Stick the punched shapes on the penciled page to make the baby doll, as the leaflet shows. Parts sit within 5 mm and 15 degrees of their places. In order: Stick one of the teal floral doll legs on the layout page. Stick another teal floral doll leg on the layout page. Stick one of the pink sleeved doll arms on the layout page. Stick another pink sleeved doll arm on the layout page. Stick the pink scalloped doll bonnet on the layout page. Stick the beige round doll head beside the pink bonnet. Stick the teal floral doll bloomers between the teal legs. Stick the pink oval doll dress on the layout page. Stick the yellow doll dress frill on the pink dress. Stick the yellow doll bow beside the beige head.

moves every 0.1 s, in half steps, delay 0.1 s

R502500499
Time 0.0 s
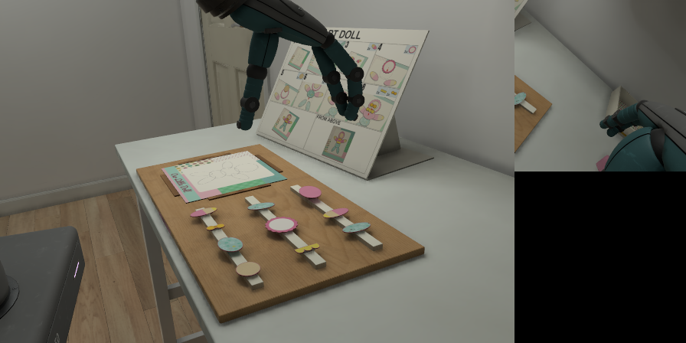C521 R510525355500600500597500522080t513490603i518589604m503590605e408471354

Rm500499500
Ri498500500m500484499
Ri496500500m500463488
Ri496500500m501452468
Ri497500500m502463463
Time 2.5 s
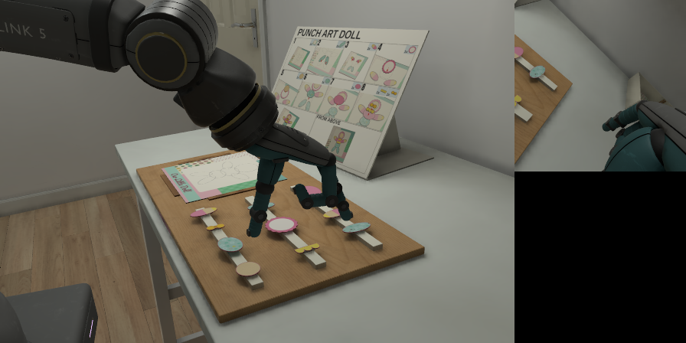C521 R510555355500600500598500522061t513489603i513589604m505537562e408499354

R500548500e500548500
R502544499e500548500
R502534499e500548500
R502518499e500532500
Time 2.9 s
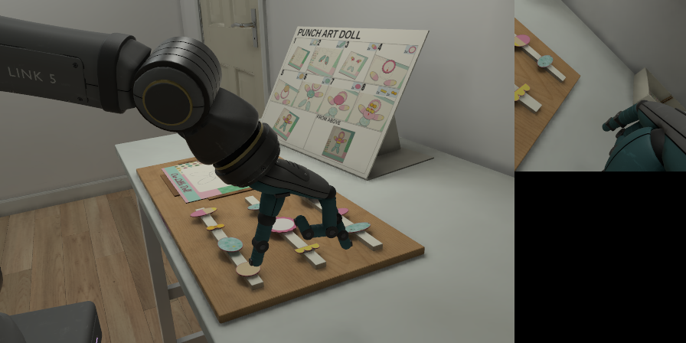C521 R510563355500600500597500522061t513489603i513589604m505537562e408508354

hold
hold
hold
hold
R499502507500494500500t500501500i500499500
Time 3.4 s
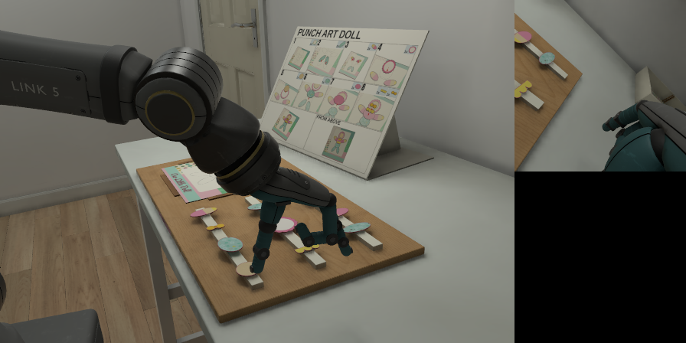C521 R510564355500600500597500522061t513489603i513589604m505537562e408510354

R495502519500486500500t500506501i500494501
R491502542500470500500t500509499i499489497
R487504564500456500500t500512494i499485489
R483508585500440500500t500513488i500487487
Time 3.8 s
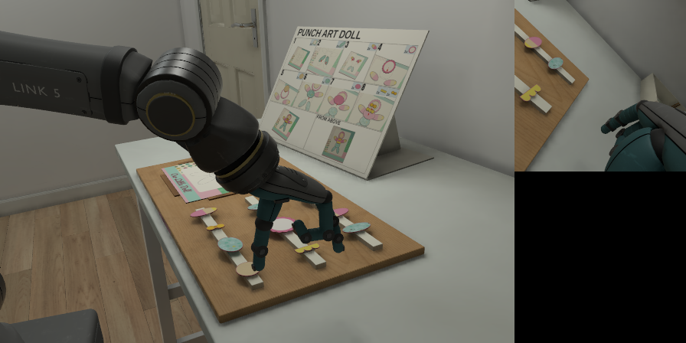C521 R509564360500600500594500534049t513497604i513579604m505537562e408510354

R479512602500428500500t500511488i501490490
R479514612500422500500t500511492i501491496
R478516615503420501500t500510496i500497499
R476518616503420501500t500503498i500496499
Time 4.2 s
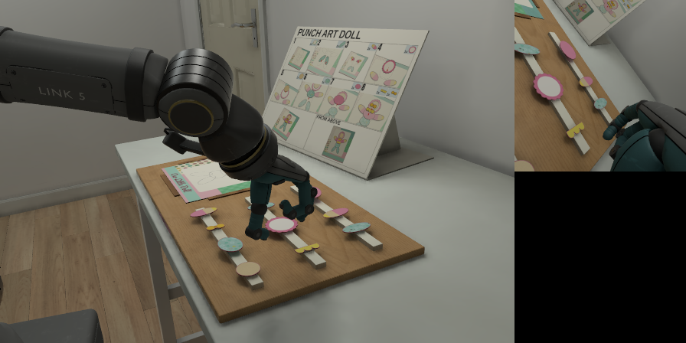C521 R505566379500600499570500571027t513511592i513565592m505537562e412510355

R476518616503420501500t500504499i500498500
R476518616500420500500t500501499i500496499
R477518613500420500500t500499500i500499500
R478516609500422500500t500499500i500498500
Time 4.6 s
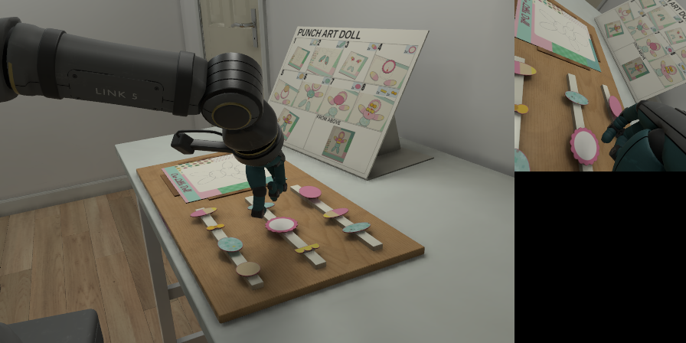C521 R500569400500600499526501597021t513516590i514562591m505537562e422511361

R479516602501428502500t501505499i501494498m500500498
R484518582503442501500t500501500i500499500m500499500
R489520557503460501500t501501500i500502500m500500501
R494514528502478499500t500499501m500500501
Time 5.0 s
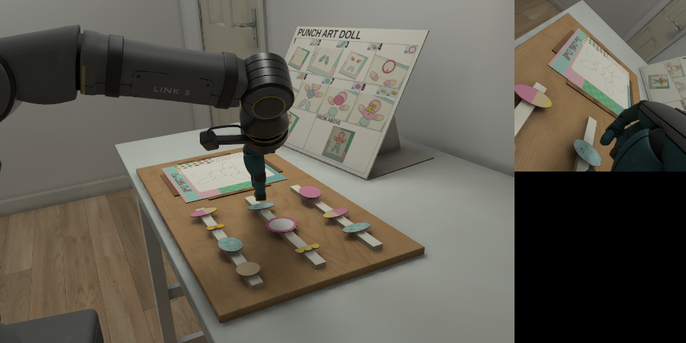C521 R496573419500600500481500598018t514517590i514560591m505536562e432515368

R498506512
R499502503
R500500500
hold
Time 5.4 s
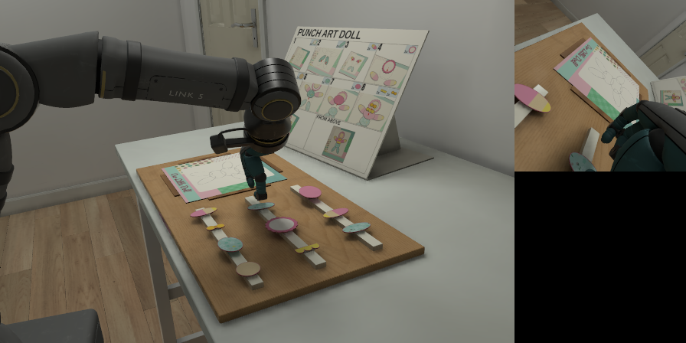C521 R496574420500600500477500597020t514517591i514562591m505537562e432515369

hold
hold
hold
R503498497
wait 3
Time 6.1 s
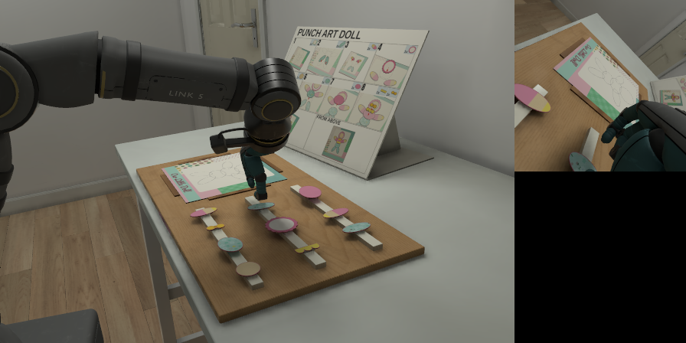C521 R496574420500600500477500597020t514517591i514562591m505537562e433515369

R506514500
R512526502501498502500
R513534501
R513532501500498500500
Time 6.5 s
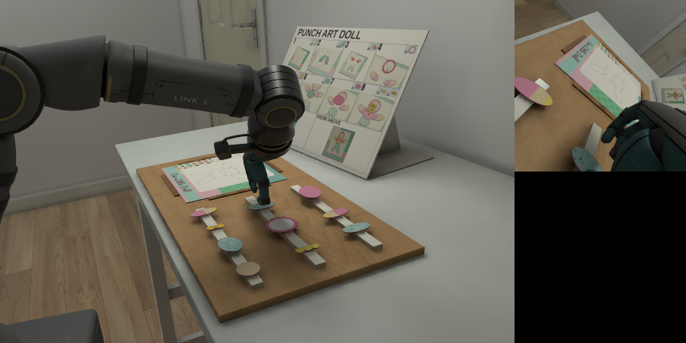C521 R498577421500600500476500597020t514517591i514562591m505537562e435517370

R508526499
R504518500
R502512499
hold
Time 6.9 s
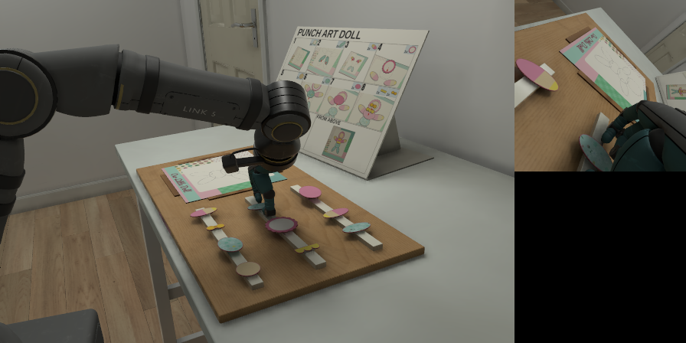C521 R499581421500600500476500597020t514517590i514562591m505537562e436517371

R500506500i500500501
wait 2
R500502500t501505500i500496501
R502500499
R501500497i500496501
R501500497t500503500i500495500
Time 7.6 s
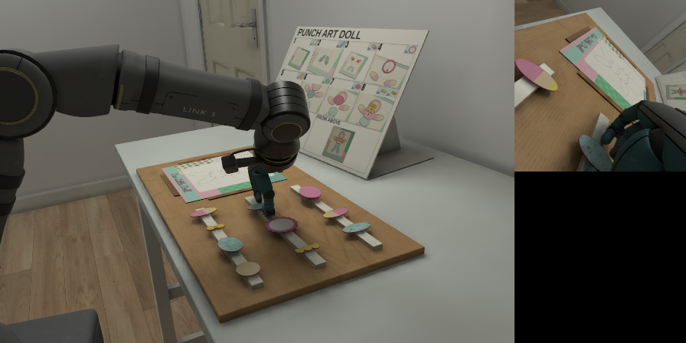C521 R499581421500600500476500597015t514520590i514559591m505537562e436518371

Ri501495500
Ri501495500
Rt500502500i500500501
Rt501503500i500501500
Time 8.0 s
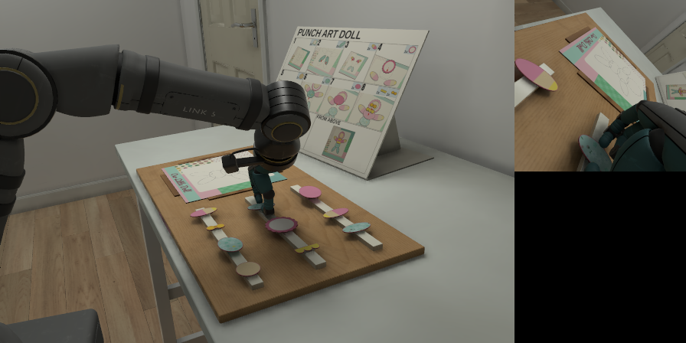C521 R499581421500600500476500597010t514524591i515555592m505537562e436517371

hold
Rt500499500i500499500
Rt499501499i500496499m500500499
Rt500502499i501495499m500500497
R501498497
R501494497t501503499m500500497
R501486497m500500497
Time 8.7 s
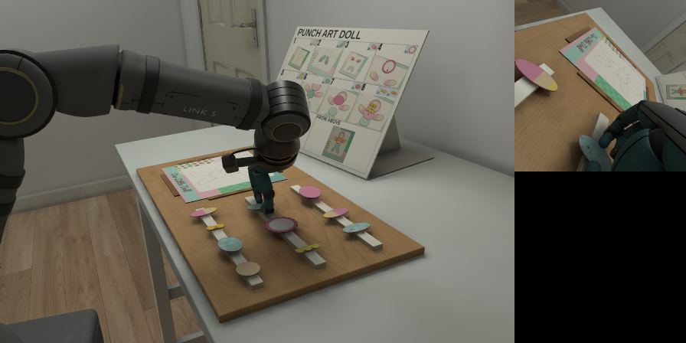C521 R499581421500600500476500597008t514525590i515554591m505537560e436517371

R500480500i500496499
R494470507t500503499m500500497
R488466518500502500500
R476464536500508500500t500504499
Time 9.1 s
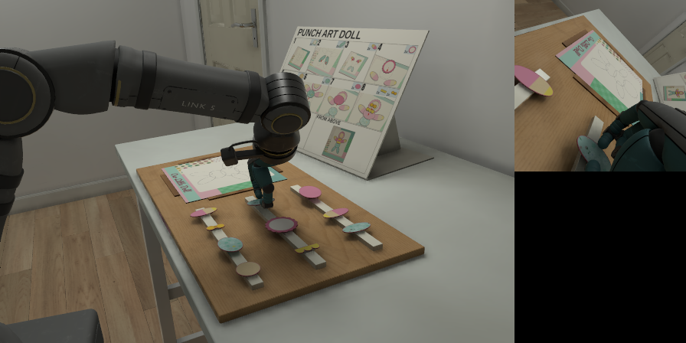C521 R498577421500600500476500597008t515524590i515553591m505537556e435517370

R466470553500512500500
R450478573501516502500
R441486587501518502500
R434492596500520500500
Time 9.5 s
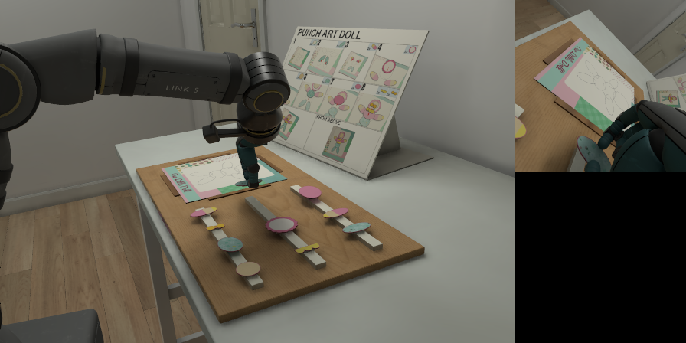C521 R491572432499600500484500599008t515525591i515553592m505537556e429515371

R433498599500522500500
R433500599502522499500
R434504596502522499500
R435510594502520499500
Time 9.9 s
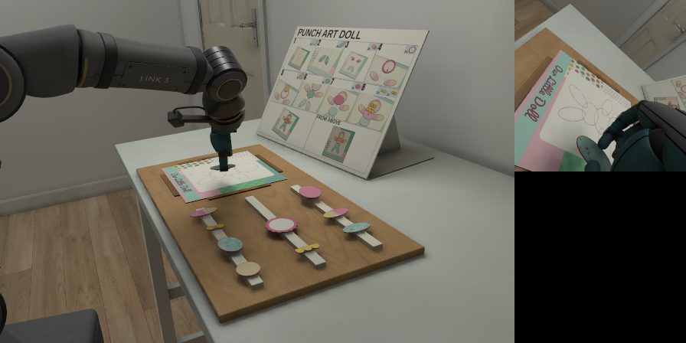C521 R479572450499600500497500600007t515525591i515553592m505537556e424514373

R441516587500518500500
R453522569500516500500
R466524549502512499500
R482518525
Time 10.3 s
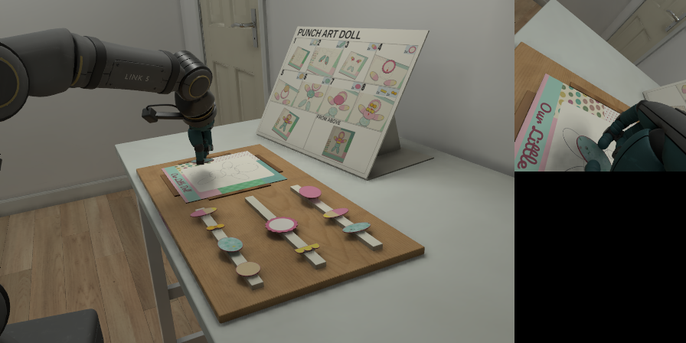C521 R468575465500600499509501600007t515525591i515553592m505537556e423515378

R493508509
hold
hold
hold
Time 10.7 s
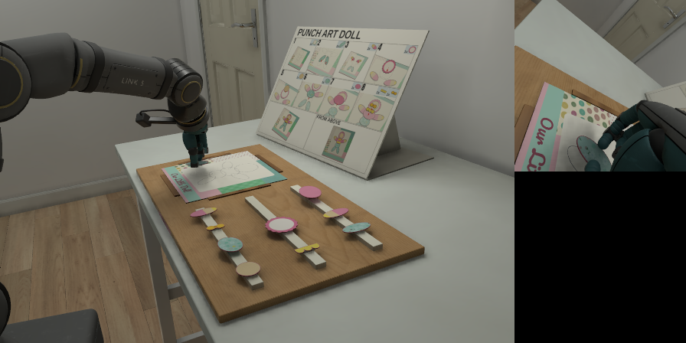C521 R467577468500600500510500599007t515525591i515553592m505537556e423515378

R504508498i501496498m500501499
R506518500
R508524499t500503499
R506522500i500497499
R504518498m500500501
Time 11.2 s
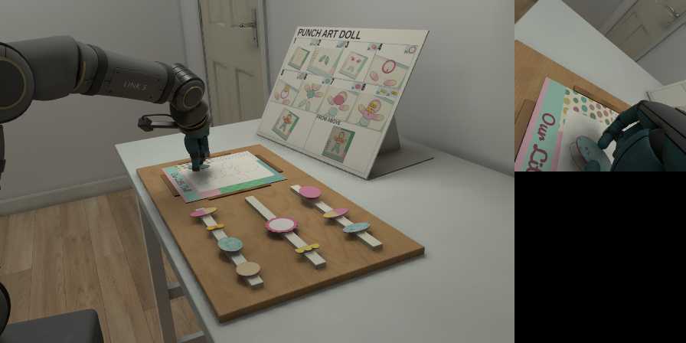C521 R468580468500600500510500599008t515525591i515553591m505538555e424515379

R502512499t500502499
R502508499m500499501
Rm500499501
hold
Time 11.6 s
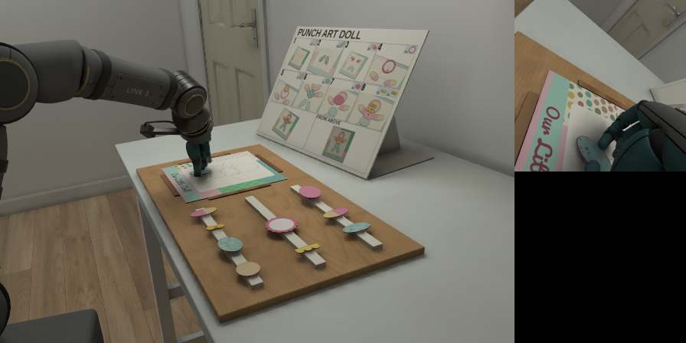C521 R468582468500600500510500599008t515524590i515553591m505537556e424516379

hold
Rt500501500i500499500
Rt500501500i500500501
Rt500499500i500501500
Rt500498500i500502500
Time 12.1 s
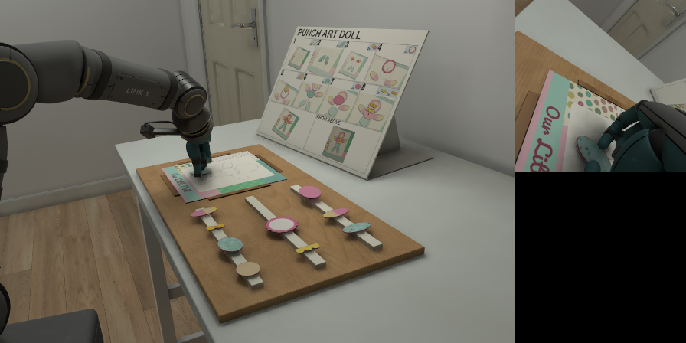C521 R468582468500600500510500599008t515524590i515553591m505537556e424516379

Rt500497500i500503500
Rt499496500i499504500
Rt499494501i499509501m500500502
Rt499496500m500500504
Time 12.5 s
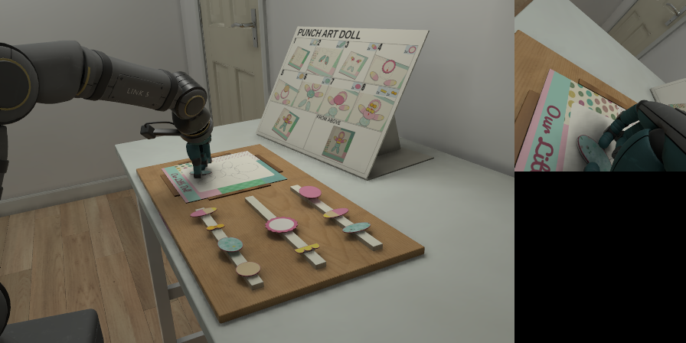C521 R468582468500600500510500599012t514521590i514556591m505537556e424516380

Ri500504500m500500505
Ri500502500
R502496499
R501488497i499500500m500500501
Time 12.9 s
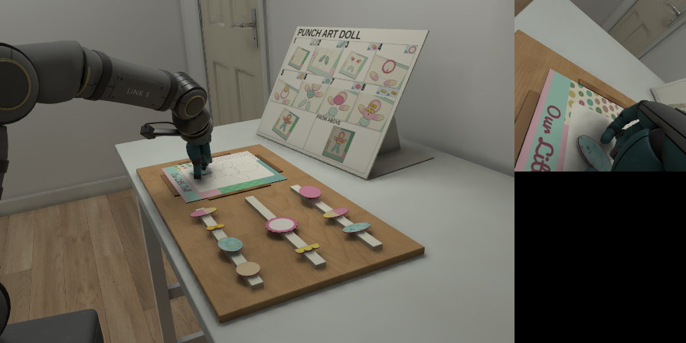C521 R468582468500600500510500599018t514518590i514562591m505536561e424516380

R500484489496500502500m500500501
R498484473488500503500i500499500
R495492467486500502500
R496498474
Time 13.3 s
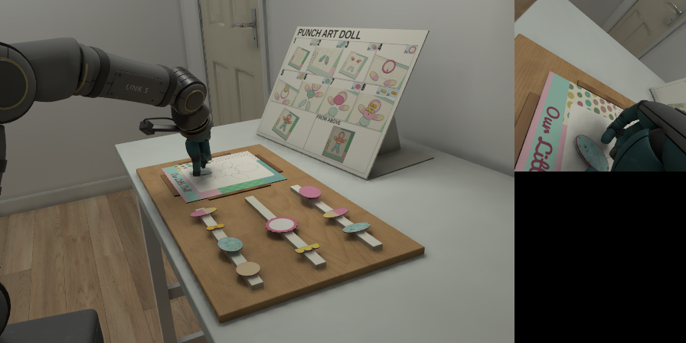C521 R467580465499600496510504599018t513518590i514561591m505536562e423515378

R498504484
R499508492
R500508496
R502506499
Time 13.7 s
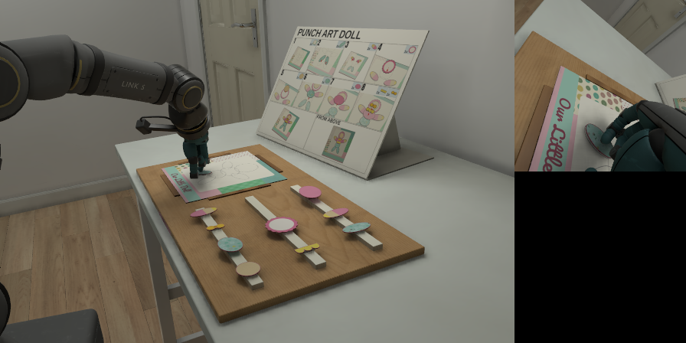C521 R467581462499600493510507599018t513518590i514561591m505536562e423515377

R502498499
R502486499
R505472496500504500500
R509460490504510500500
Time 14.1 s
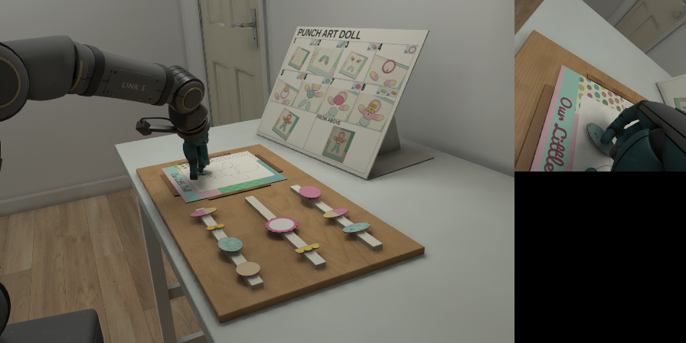C521 R467580463499600493510507599018t513518590i514561591m505536562e423514377

R519458479506520500500
R531462466506536500500
R547472452506552498500
R558480441507568497500
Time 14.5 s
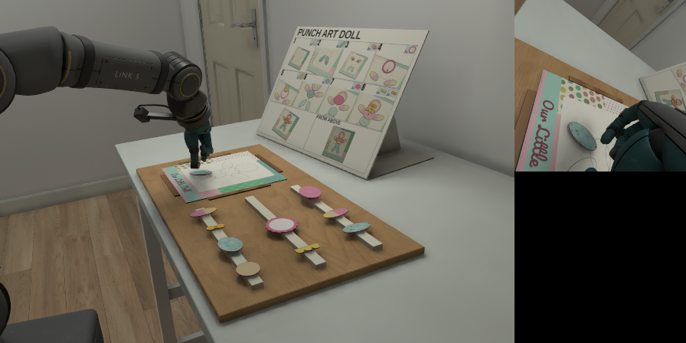C521 R471573458499600497526504596018t513518590i514561591m505536562e419512372

R567490431506576498500
R570494428504580498500
R572498429500582500500
R571500430497582499500
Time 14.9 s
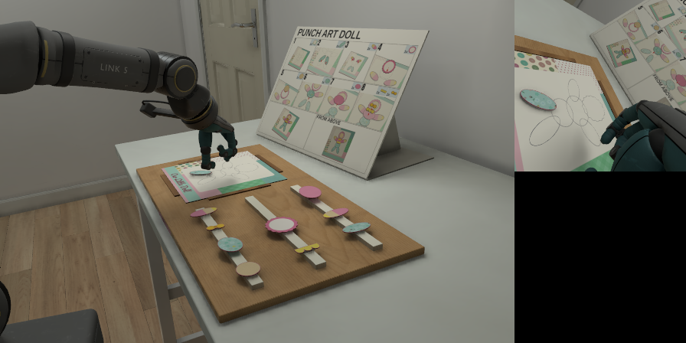C521 R483571446499600501568500573018t513518590i514561591m505536562e416511367

R572500429497582499500
R572500429499582498500
R572500429499582498500
R572500429497582499500
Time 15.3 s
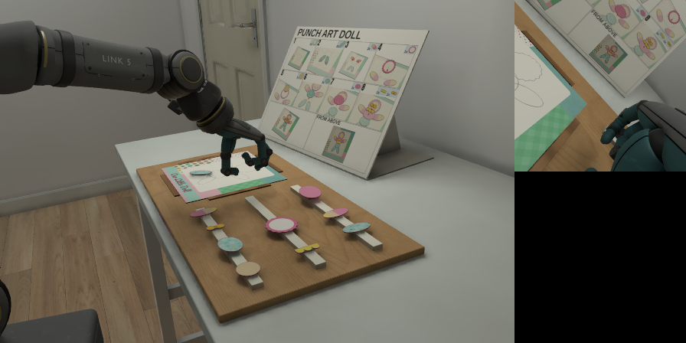C521 R496571434499600501595501530018t513518590i514561591m505536562e418511369

R572500429497582499500e523514545
R572500429497582499500
R571500430497582499500
R572500429498582501500
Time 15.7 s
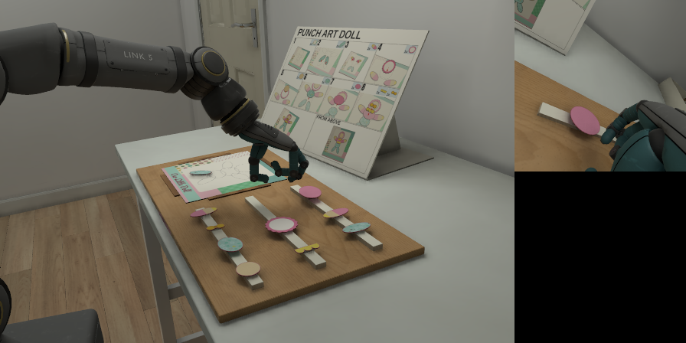C521 R509571421499600500598501478018t513518590i514561591m505536562e423514377

R571502430500582500500
R571502430499582498500
R569506431499580498500
R568510433498576501500
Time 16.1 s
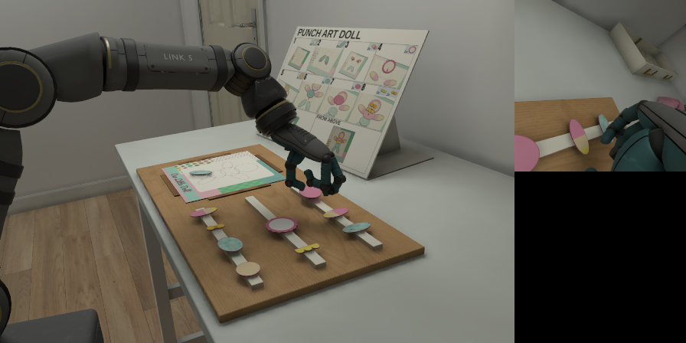C521 R522571408500600500573501432018t513518590i514561591m505536562e434523387

R559516443498566501500
R543518457500550500500
R525516472499530498500
R512508487500514500500
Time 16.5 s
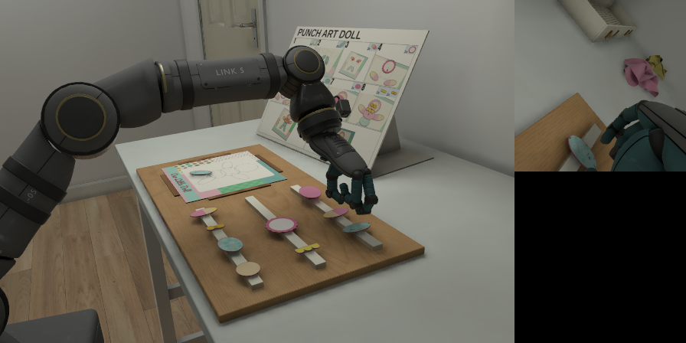C521 R532575398499600500540500408018t513518590i514561591m505536562e447534390

hold
R502500499
hold
hold
R499508498499498498500
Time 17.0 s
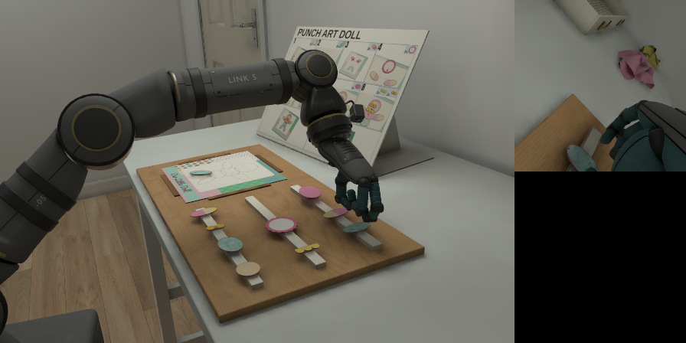C521 R533575398499600500538500408018t513518590i514561591m505536562e449536390

R498516496501496497500
R498522496501496497500
R499522498
R499518498500498500500
